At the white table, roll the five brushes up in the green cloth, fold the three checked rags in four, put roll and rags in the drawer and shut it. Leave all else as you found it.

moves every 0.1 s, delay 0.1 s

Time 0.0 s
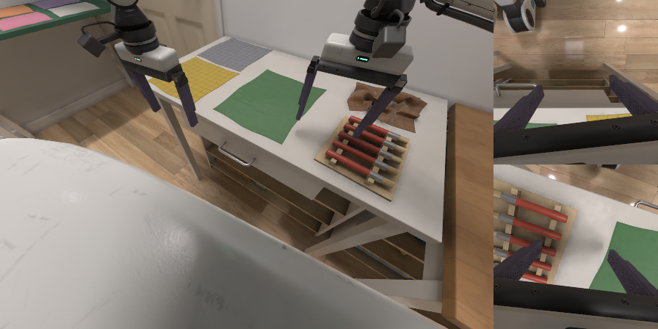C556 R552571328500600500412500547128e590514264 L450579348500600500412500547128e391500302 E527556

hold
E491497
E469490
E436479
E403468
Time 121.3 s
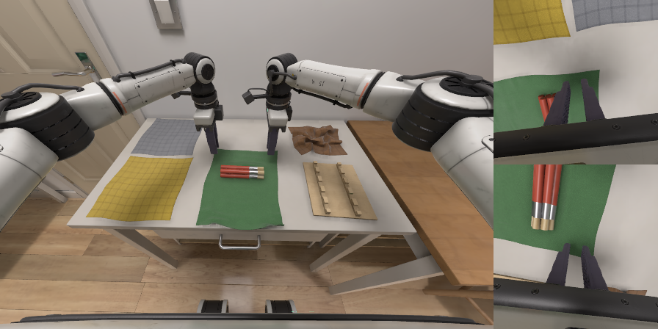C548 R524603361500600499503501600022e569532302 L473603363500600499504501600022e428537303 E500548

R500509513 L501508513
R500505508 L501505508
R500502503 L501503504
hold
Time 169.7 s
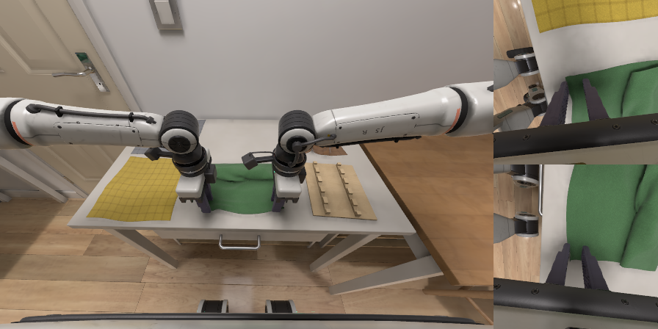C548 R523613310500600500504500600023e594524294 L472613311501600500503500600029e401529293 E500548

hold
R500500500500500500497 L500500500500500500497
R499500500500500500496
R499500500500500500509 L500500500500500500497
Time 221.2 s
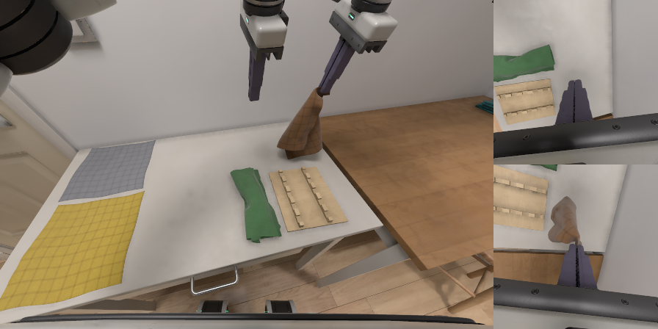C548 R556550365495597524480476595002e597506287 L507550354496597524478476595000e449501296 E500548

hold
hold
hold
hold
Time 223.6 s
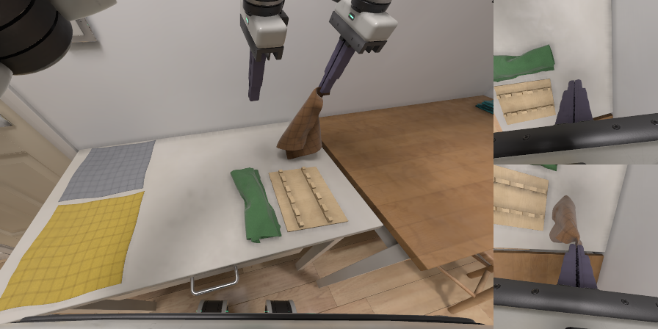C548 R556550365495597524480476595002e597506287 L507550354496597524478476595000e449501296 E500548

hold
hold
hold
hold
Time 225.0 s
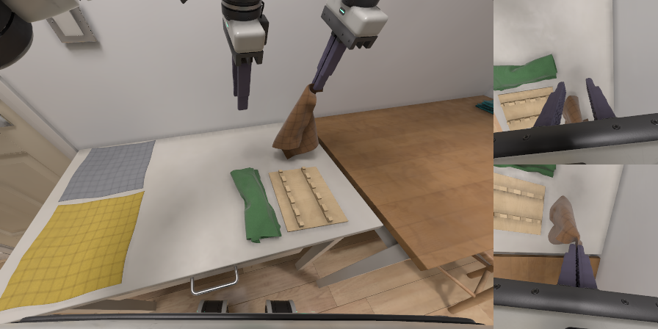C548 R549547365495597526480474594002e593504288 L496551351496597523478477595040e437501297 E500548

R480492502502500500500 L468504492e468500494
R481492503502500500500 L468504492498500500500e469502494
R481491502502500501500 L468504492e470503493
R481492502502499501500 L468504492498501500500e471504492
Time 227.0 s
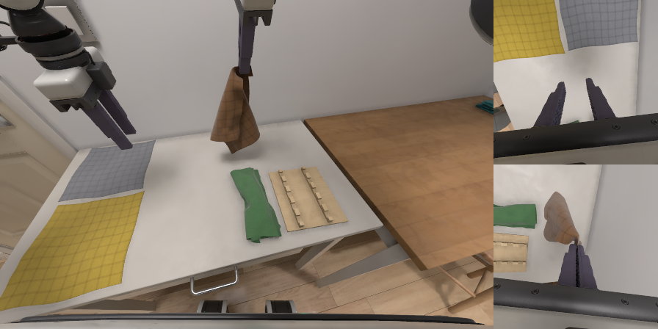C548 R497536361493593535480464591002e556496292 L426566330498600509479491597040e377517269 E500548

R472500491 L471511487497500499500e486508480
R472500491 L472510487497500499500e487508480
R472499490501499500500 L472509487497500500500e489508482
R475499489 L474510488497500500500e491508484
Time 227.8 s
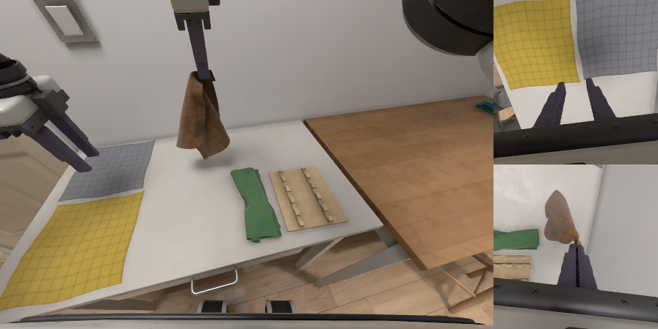C548 R476536351493593535480464591002e542495289 L405574319500600500479500598040e369524254 E500548

R499500475495500499500 L499504492
R501500474496500499500 L501504492
R502500474496500499500 L502504492
R502500473495500499500 L502504492
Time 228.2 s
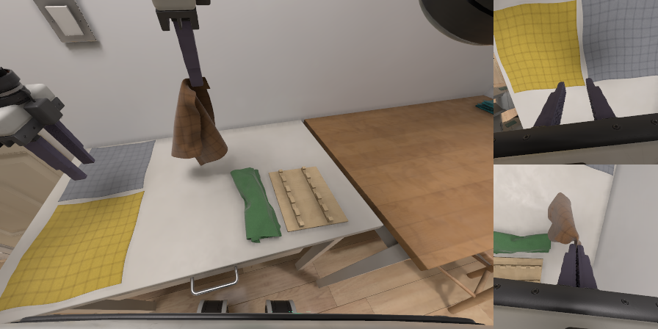C548 R475536341494595530480469593002e544494288 L404576316500600500479500598040e367525252 E500548

R502500473495500499500 L501504492
R502500473495500499500 L501504492
R503500473495500499500 L502504492
R502500474495500499500e504494497 L502504492
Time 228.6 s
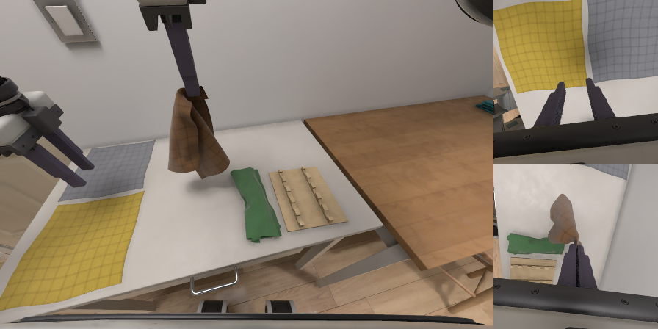C548 R476535330495597524480476595002e547492288 L404578312500600500479499598040e366527249 E500548

R502500474495500499500 L502504493
R502500473495500499500 L502504493
R502500473495500499500 L502504492
R502501475495500499500 L502504492
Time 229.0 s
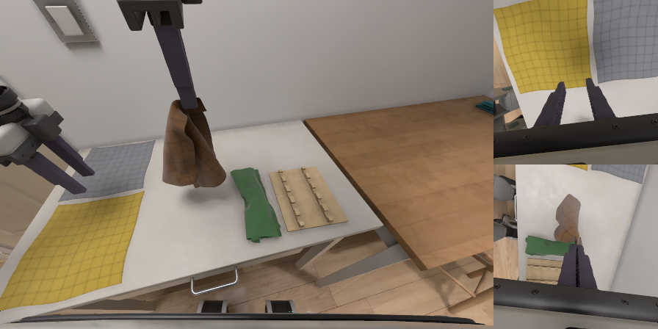C548 R477536318496598517479483596002e549490287 L405580309500600500479500598040e366528247 E500548

R502502477495500499500 L502504493
R502504481495500499500 L503504494
R501506484496500499500 L504504494
R501508490497500499500 L504504495
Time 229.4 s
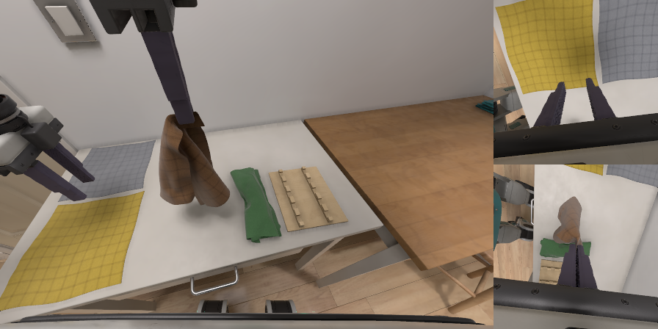C548 R478536308498599510479489597002e550489287 L406582306500600500479499598040e365529245 E500548

R501510494497500499500 L504504496
R500511496 L504504497
R500510498498500500500 L504504497
R500507499 L503503498
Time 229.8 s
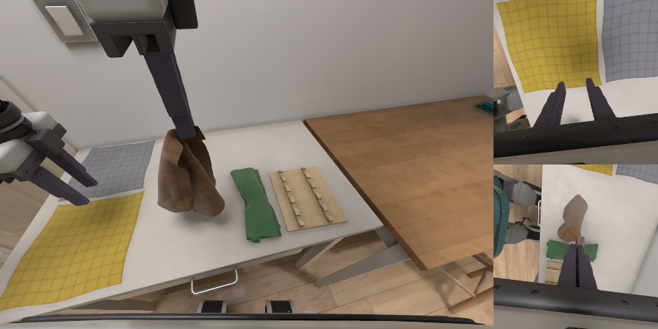C548 R478541304499600506479493598002e551491288 L408583304500600500478499598040e365530244 E500548

R500505500 L502502499
hold
L501500500
R500500499
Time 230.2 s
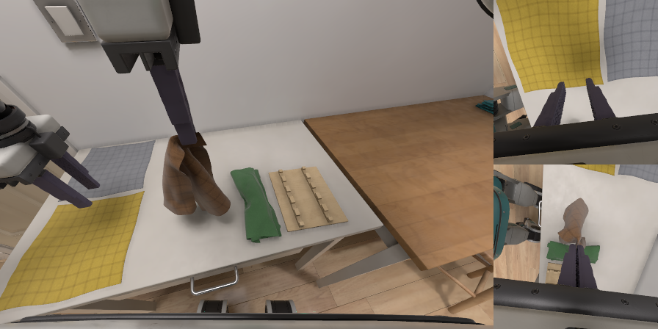C548 R478543304499600505479495598002e551492289 L409584303500600500479500598040e365530244 E500548

hold
hold
hold
hold
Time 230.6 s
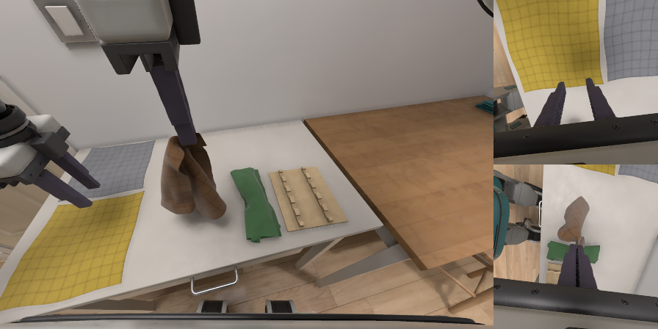C548 R478543304499600505479494598002e551492289 L409584303500600500479500598040e365530244 E500548

hold
hold
hold
hold
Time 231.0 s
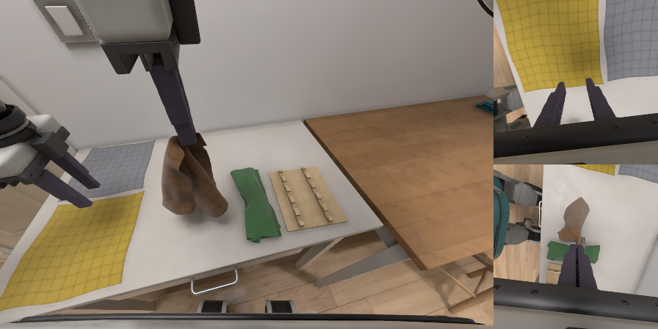C548 R478543304499600505479494598002e551492289 L409584303500600500479500598040e365530244 E500548

hold
hold
hold
hold
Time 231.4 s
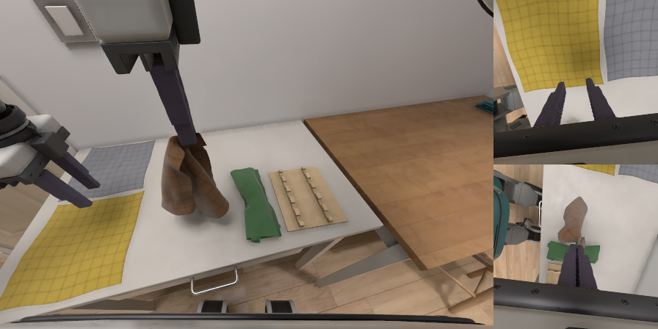C548 R478543304499600505479494598002e551492289 L409584303500600500479500598040e365530244 E500548

hold
hold
hold
hold
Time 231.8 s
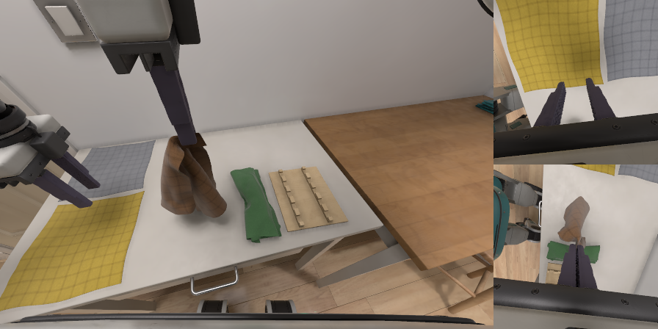C548 R478543304499600505479494598002e551492289 L409584303500600500479500598040e365530244 E500548

hold
hold
hold
hold
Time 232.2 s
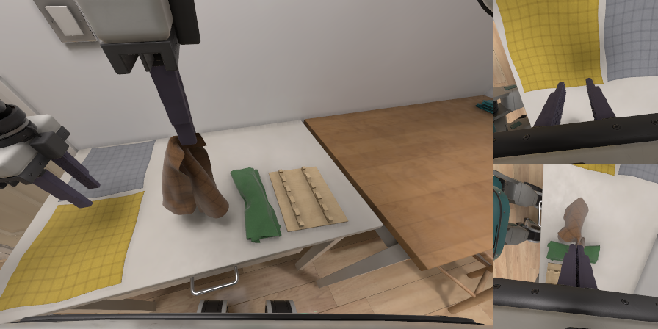C548 R478543304499600505479494598002e551492289 L409584303500600500479500598040e365530244 E500548

hold
hold
hold
hold
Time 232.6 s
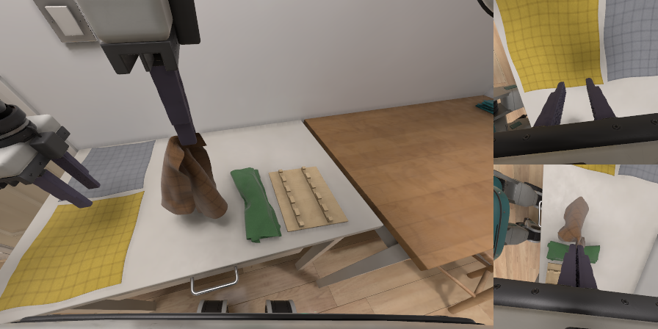C548 R478543304499600505479494598002e551492289 L409584303500600500479500598040e365530244 E500548

hold
hold
hold
hold
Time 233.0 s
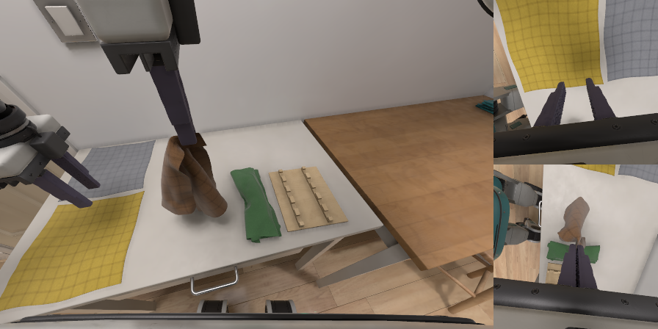C548 R478543304499600505479494598002e551492289 L409584303500600500479500598040e365530244 E500548

hold
hold
hold
hold
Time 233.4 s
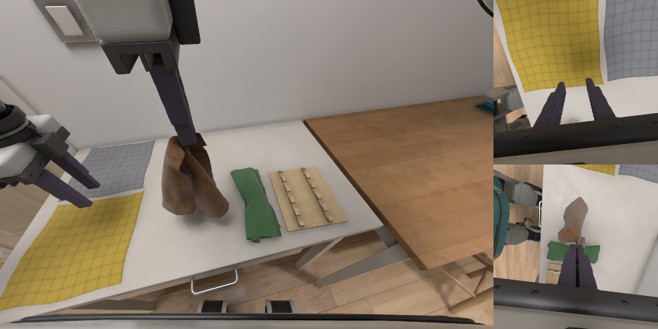C548 R478543304499600505479494598002e551492289 L409584303500600500479500598040e365530244 E500548

R500501500
R500502500
R500507501
R500511501
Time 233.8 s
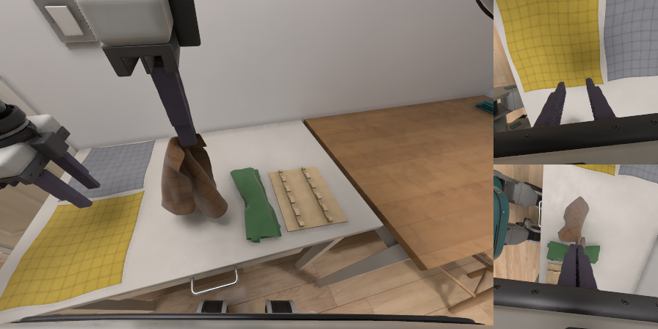C548 R478544304499600505479494598002e551492289 L409584303500600500479500598040e365530244 E500548

R499514502499499499500
R499516502
R498517505500500500500
R499515507501500500500
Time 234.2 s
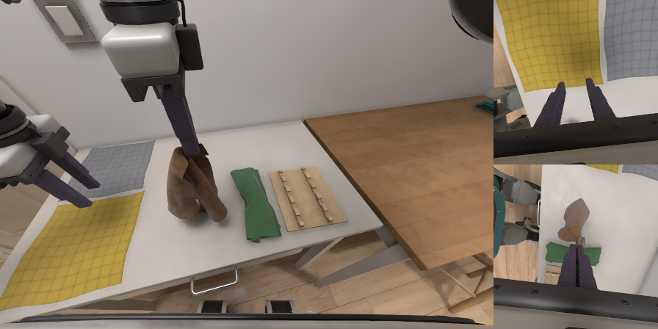C548 R477551305499600505479495598002e551496291 L409584303500600500479500598040e365530244 E500548

R499514509501500500500
R498513512502500501500
R498513513
R499512513502500500500
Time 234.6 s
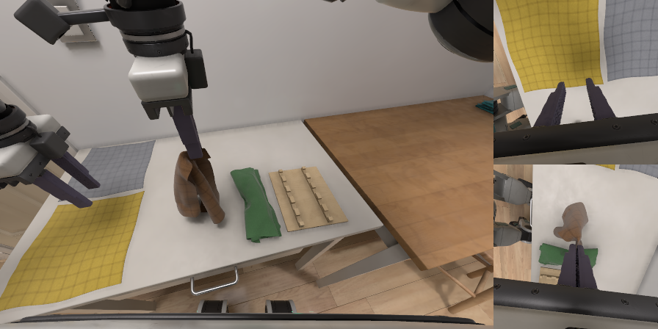C548 R477556309499600507479493597002e551498292 L409584303500600500479500598040e365530244 E500548

R498512513502500500500
R498512513
R499513513501500501500
R499513512502500501500
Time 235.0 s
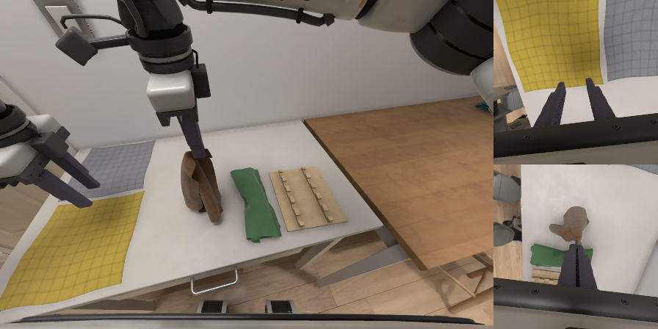C548 R476562315499600509479491597002e550501294 L409584303500600500479500598040e365530244 E500548

R499512512
R498512513502500500500
R498512513
R498513512502500501500
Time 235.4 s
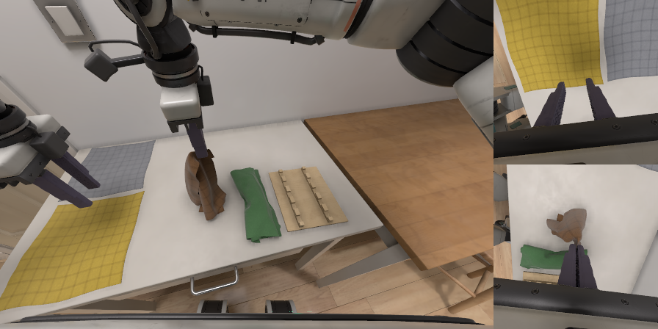C548 R476568321498599511479488597002e550505295 L409584303500600500479500598040e365530244 E500548

R498513513502500501500
R498512513
R498512512502500500500
R498513513
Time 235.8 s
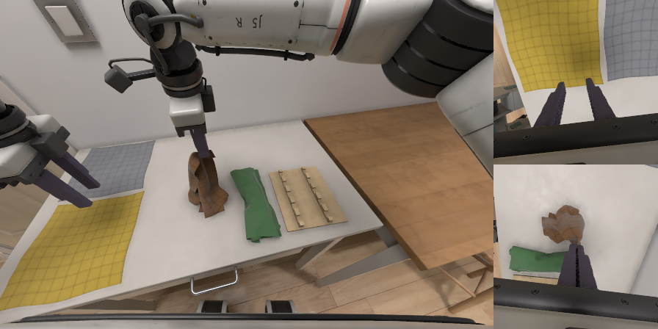C548 R475574327498599514479486597002e549508297 L409584303500600500479500598040e365530244 E500548

R499512513502500501500
R499512513
R499513513502500501500
R498513512502500500500
